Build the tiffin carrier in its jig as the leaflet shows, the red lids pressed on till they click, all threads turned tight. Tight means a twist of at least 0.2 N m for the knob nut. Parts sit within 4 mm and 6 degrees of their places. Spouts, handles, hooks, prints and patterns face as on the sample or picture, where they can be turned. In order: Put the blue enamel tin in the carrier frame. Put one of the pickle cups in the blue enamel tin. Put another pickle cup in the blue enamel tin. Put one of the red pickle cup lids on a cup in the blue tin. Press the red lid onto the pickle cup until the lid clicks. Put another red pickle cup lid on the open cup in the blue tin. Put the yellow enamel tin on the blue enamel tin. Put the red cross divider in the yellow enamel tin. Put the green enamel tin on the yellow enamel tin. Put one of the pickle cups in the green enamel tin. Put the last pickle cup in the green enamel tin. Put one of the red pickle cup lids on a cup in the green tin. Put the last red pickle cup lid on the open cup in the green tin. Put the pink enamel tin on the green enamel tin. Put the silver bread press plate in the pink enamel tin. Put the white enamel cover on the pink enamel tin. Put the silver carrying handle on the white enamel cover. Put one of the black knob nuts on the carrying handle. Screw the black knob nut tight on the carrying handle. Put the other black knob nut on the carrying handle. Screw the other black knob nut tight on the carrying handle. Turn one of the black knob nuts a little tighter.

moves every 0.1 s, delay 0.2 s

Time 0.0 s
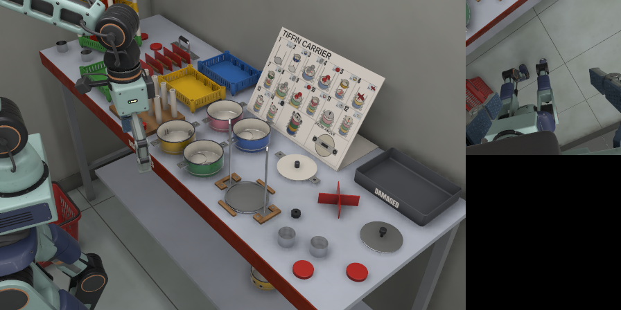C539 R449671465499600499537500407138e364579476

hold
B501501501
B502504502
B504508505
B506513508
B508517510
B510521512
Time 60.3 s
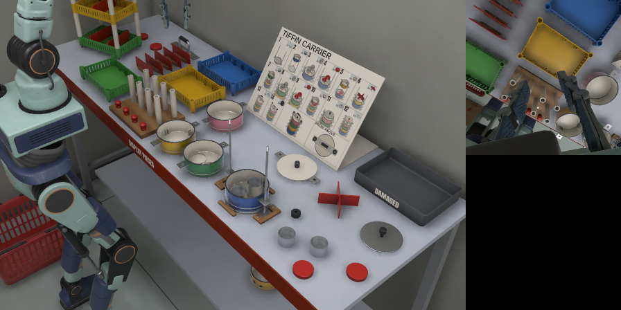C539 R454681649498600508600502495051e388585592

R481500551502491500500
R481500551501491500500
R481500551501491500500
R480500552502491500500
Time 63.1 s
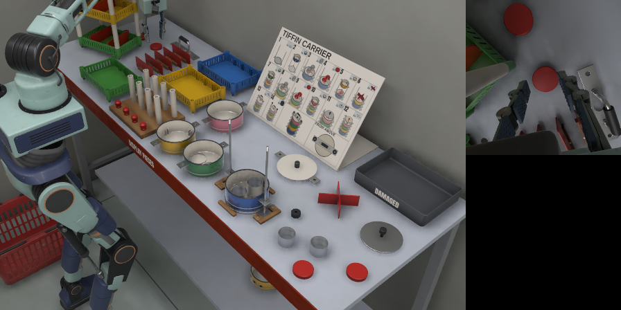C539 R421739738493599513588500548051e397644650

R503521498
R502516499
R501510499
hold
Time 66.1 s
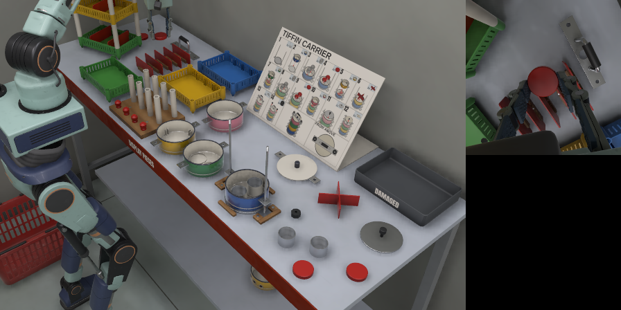C539 R431725715495599514594500534049e399616634

R520479453499509500500
R520480453499509500500
R520480454499509500500
R519479454499508501500
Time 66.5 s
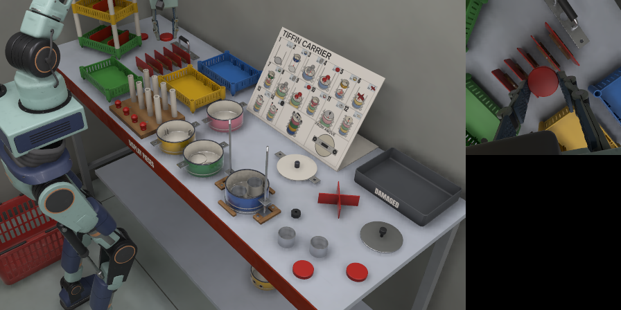C539 R440716694497599514598499522049e398603620

R519479455499508501500
R520480454499509500500
R519480454499509500500
R519479453499509500500
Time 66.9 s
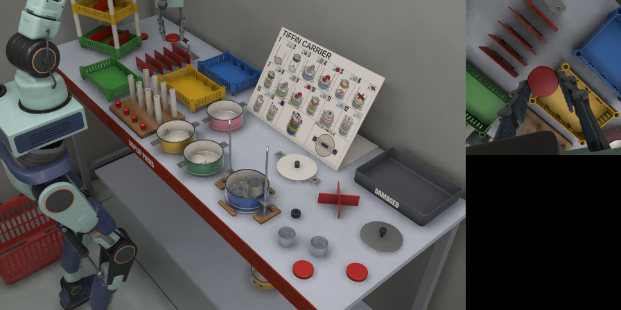C539 R448706674499599514600500509049e397594607

R520479453499509500500
R520480454500508500500
R519480454500508501500
R520479454499509500500
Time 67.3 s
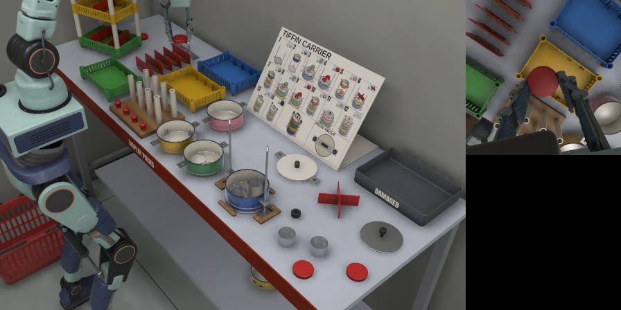C539 R457696651501599514600500494049e392587593

R520480454499509500500
R520484452499509500500
R520488452499509500500
R521493451500509500500
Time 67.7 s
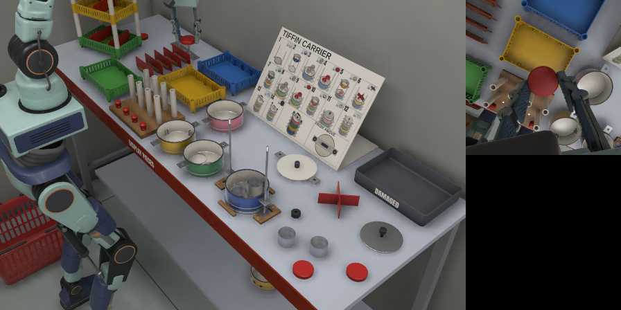C539 R465688634503599514598500482049e390584587

R522498450500509500500
R522501449499508500500
R521501450499508500500e508503496
R521500451500509500500
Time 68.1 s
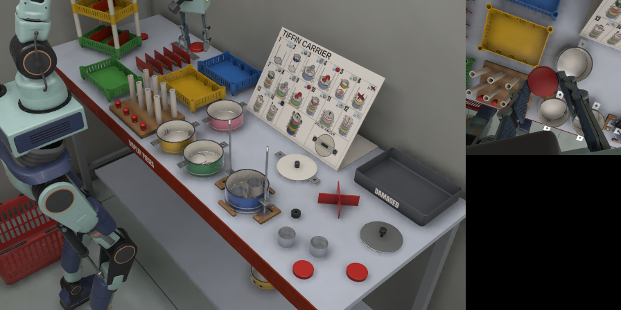C539 R473685612504599514595500469049e391584582

R521499450500509499500
R521500450499509500500
R521500450499509500500
R522500450499509500500
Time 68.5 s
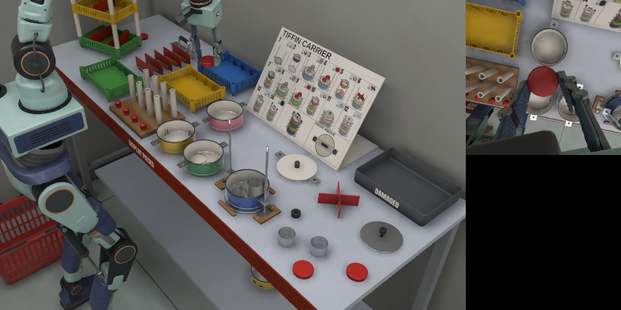C539 R482685590506599513590500457049e395585579

R522500449500509499500
R521500451500508499500
R520500450499509499500
R521500450499509500500
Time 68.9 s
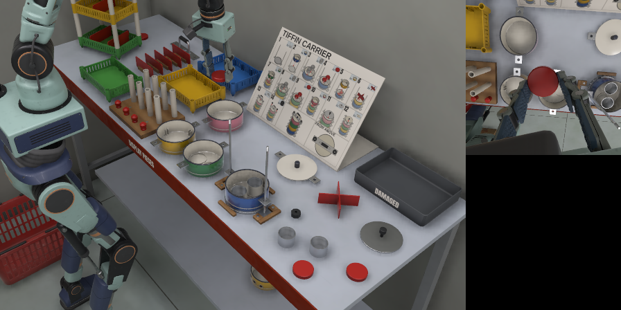C539 R491685568507599512584501445049e404588575

R521500450500509500500
R522500450500509499500
R521500450500509499500
R521500450499508499500
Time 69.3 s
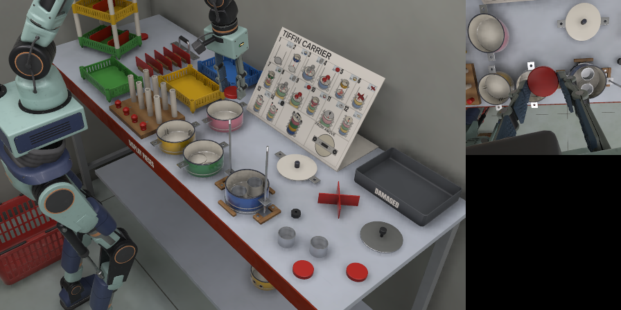C539 R500685547508599511576501435049e414594569

R521502451499508499500
R518513458500508499500
R514528467500506499500
R509542481499503500500e517519493
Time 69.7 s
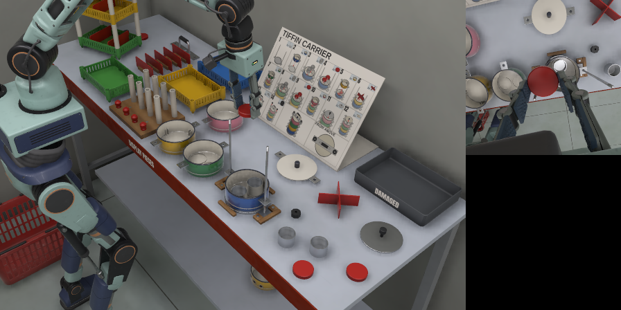C539 R509685525510599509567500426049e425603560

R504550495e513514501
R500554501e510512502
R500555501500501499500e510514500
R500551500
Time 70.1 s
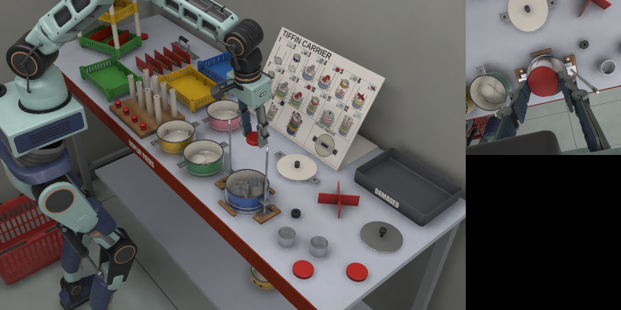C539 R513705516510599509563500422049e434614555

R500545500
R500533500
R500520500
R500508501
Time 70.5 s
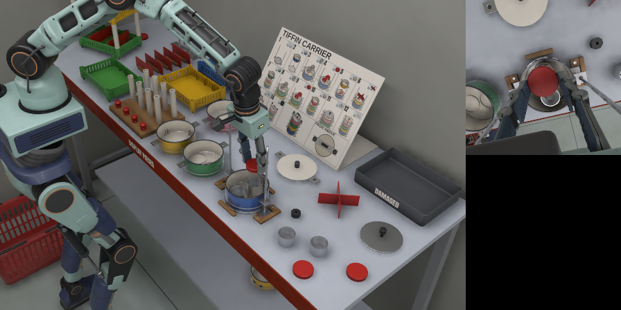C539 R513724516511599509562500422049e437619554

hold
R500500500
R500500500
R500501500
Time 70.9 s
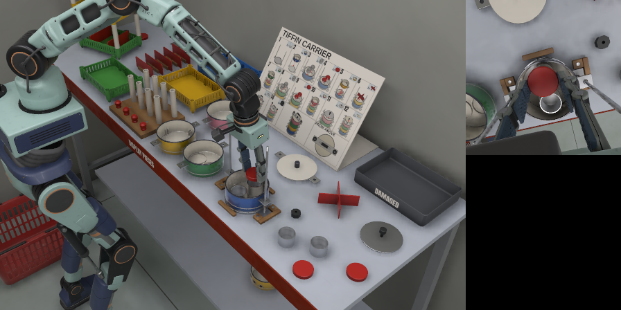C539 R513729516511599509562500422049e438621553

R500507500
R500513500
R500515499
R500513499
R500511500
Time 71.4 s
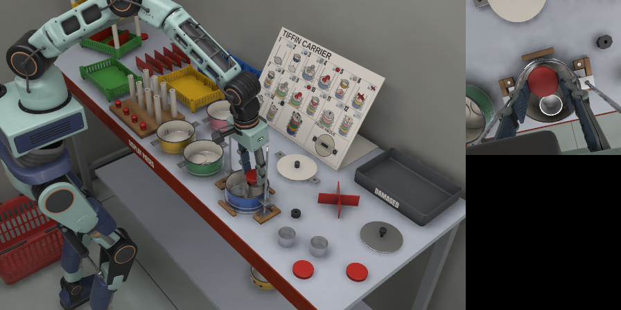C539 R513732516511599509562500422049e439622553

R500510500
R500509500
R500508499
R500509500
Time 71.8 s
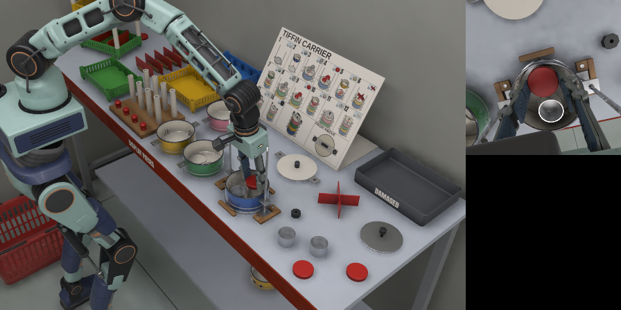C539 R513737516511599509562500422049e440625552

hold
hold
R501501500500500500500
hold
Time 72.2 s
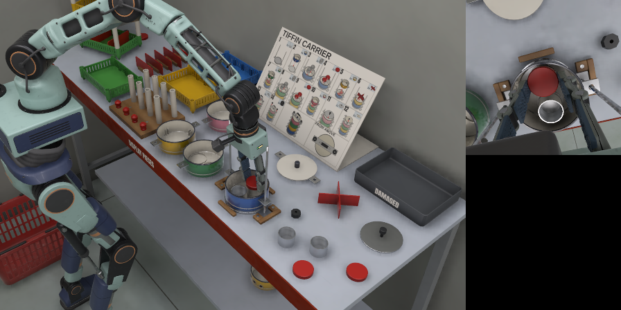C539 R513737516512599509562499422049e441625552

hold
R500502500
R500500500
hold
hold
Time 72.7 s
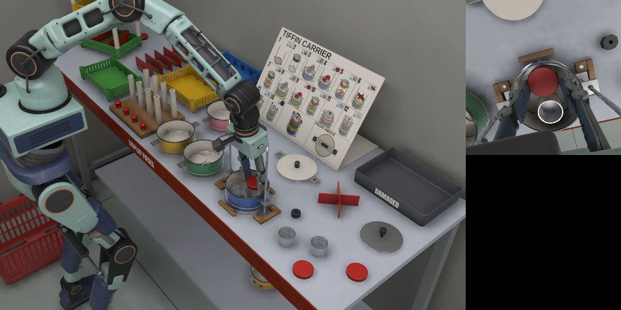C539 R513737516512599509562499422049e440625552

hold
hold
R500500500500500500510
R500500500500500500507
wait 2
R500499500
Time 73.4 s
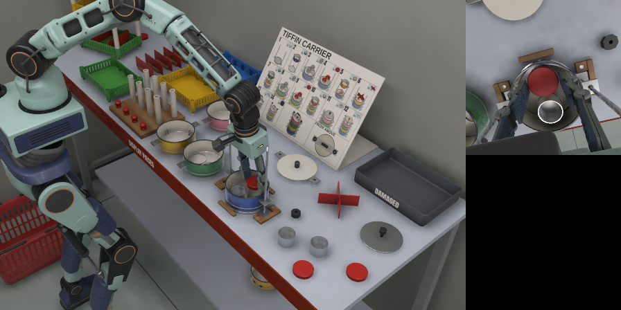C539 R513737516512599509562499422056e440625552

R499498500500500501500
R499495501
R501491502
R502491501
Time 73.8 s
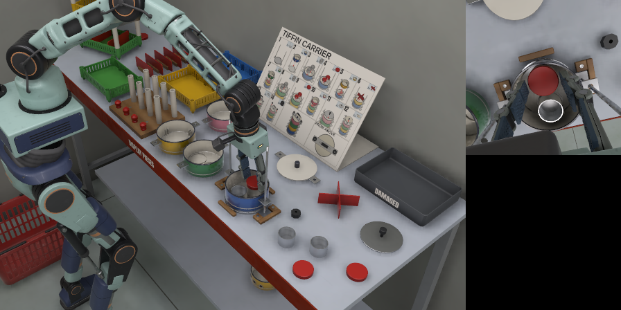C539 R513736516511599509562500422056e440624552

hold
hold
hold
R500500501500500500472
hold
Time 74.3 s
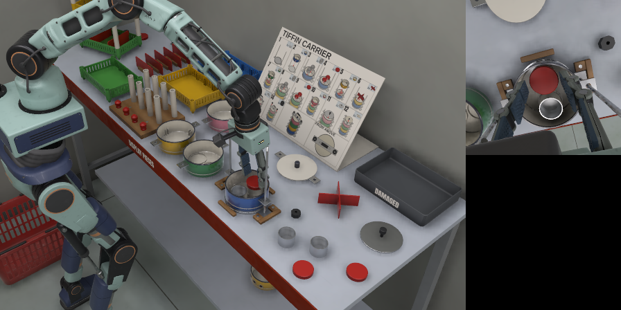C539 R513734516511599509562500422056e440623553

hold
hold
hold
hold
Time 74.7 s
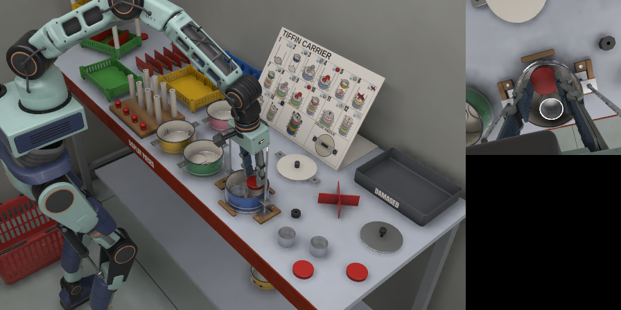C539 R513734516511599509562500422032e440623553

R500502500
R500505500
R500508500
R500509500
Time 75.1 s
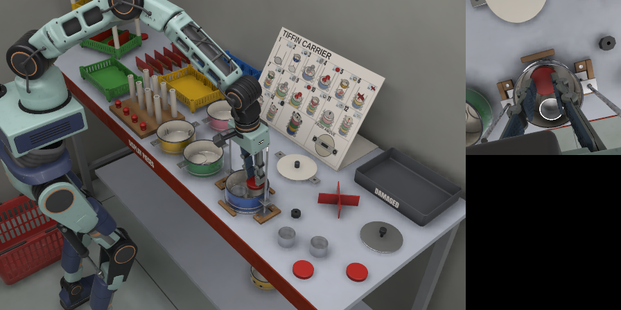C539 R513734516511599509562500422028e440623553

R500513500
R501515500
R501516500
hold
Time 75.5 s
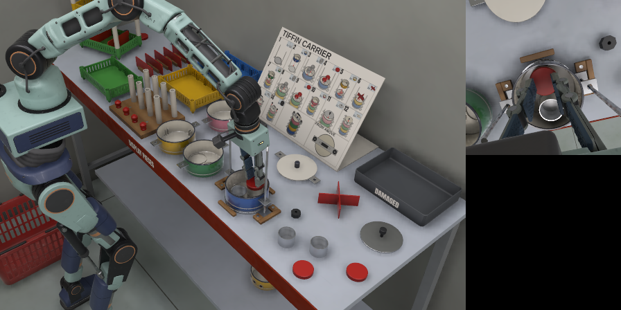C539 R513735516511599508562500422028e440624552

hold
R500506500500500500509
R501495501
R506478504
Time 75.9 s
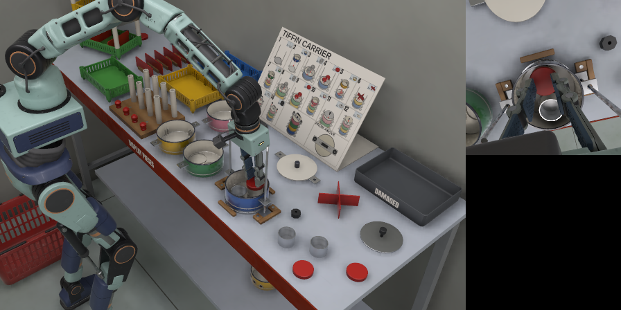C539 R513735516511599509562500422029e441625552

R513463510
R525470520
R536486530
R536496538500501501500
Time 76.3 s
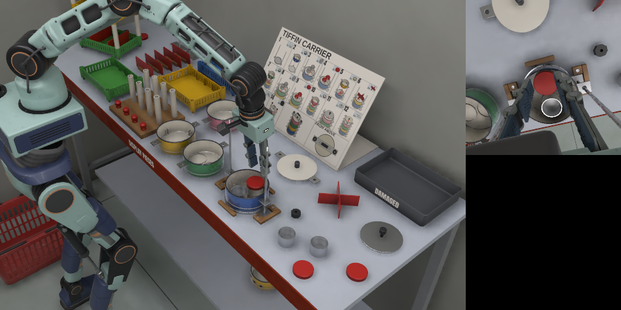C539 R518724519511599508562500422038e439622554

R527497545500503502500
R508497550501506505500
R491499552502509508500
R481499550502511509500e497492532
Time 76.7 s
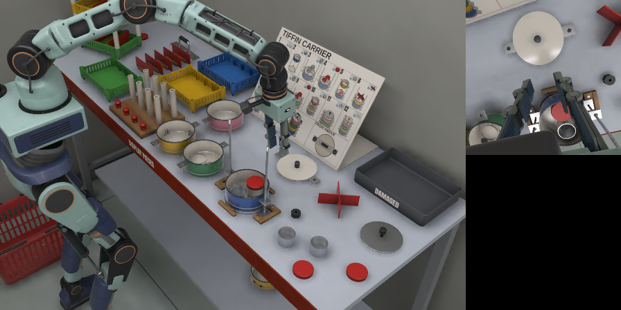C539 R531722536509599508560501420038e444629560

R477499551501511509500
R476499551501510509500
R476499550502510509500
R475500549502510509500
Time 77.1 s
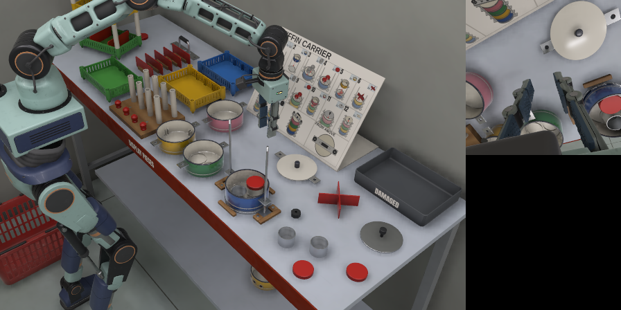C539 R523721559497600509546510412038e444627573

R476500550501510509500
R476499550501510510500
R476499550502510510500
R476500548502510509500
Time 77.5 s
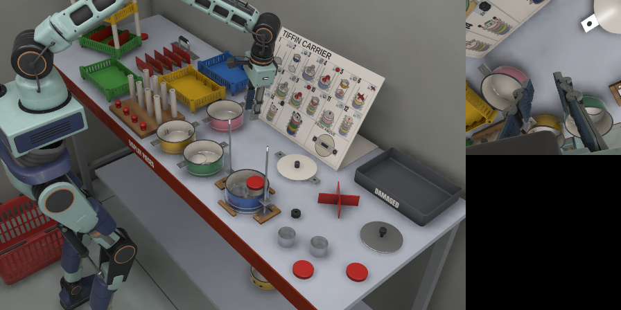C539 R512721580486598512530516406038e440623584

R475500548502510509500
R475500549502510509500e493501521
R475500549501510509500
R475500549501510509500
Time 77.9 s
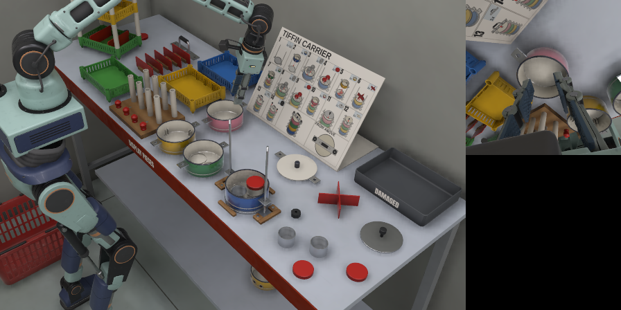C539 R502721602476595518512521403038e437622593

R475499549502510509500
R475500547502510509500
R475501548502510509500
R475501548501510509500
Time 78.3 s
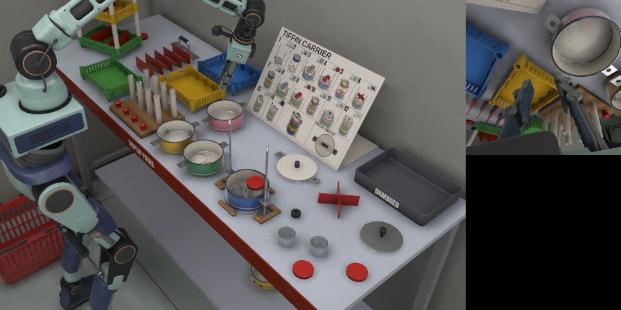C539 R491721623467591523494523403038e434622601

R475501548501510509500
R474500548502510509500
R474500548502510509500e492503516
R474500547502510509500e492503516
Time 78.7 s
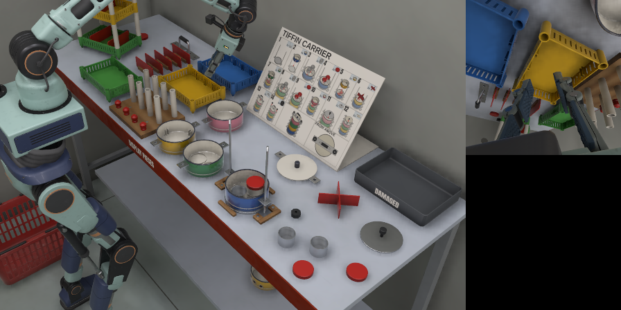C539 R480721644459586530477522405038e431623608

R474501548502510509500e493503515
R475501546501511509500
R474501547501511509500
R474501548502510509500
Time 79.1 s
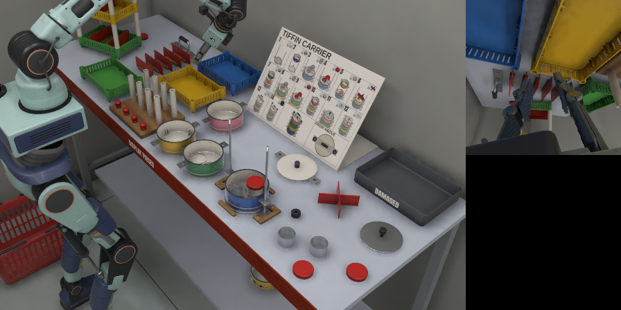C539 R469721665453579539460520411038e428624614

R474501547502510509500
R475501547502511509500
R475500546502510508500
R474500547501510508500
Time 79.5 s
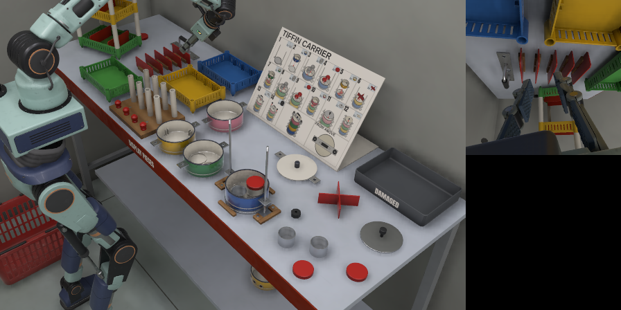C539 R458722686450572548444515419038e425626620

R474501547501511509500e489506516
R473502548502511509500
R475503546502510508500
R475505545502510508500
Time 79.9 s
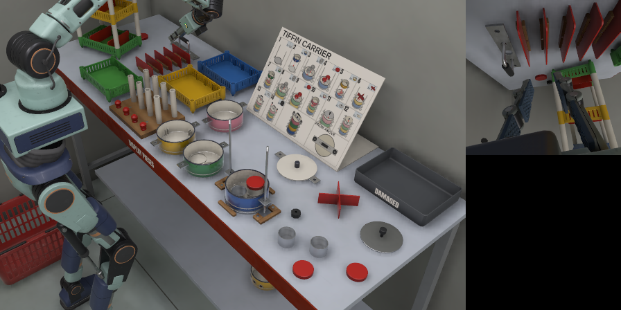C539 R447723706449565557430507429038e421628626

R474508544501510508500
R475511540501507505500
R475514537
R476518535
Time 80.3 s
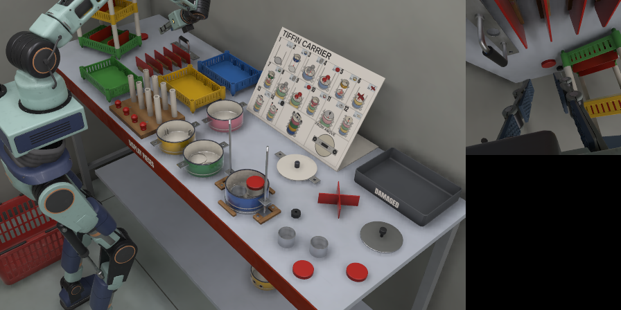C539 R436725726450558565421500439038e417632632

R476520533e488523520
R476522531
R478520528
R483516522
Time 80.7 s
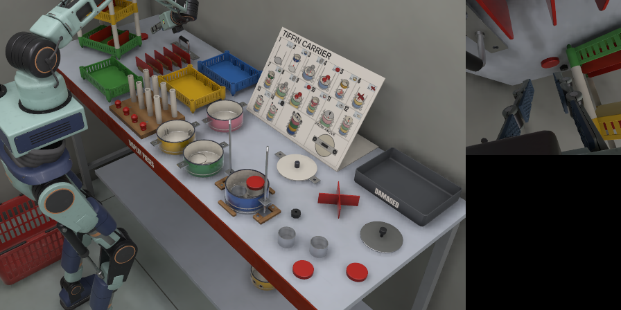C539 R424735742451557565420499440038e411643642

R490510514
R495505507
hold
hold
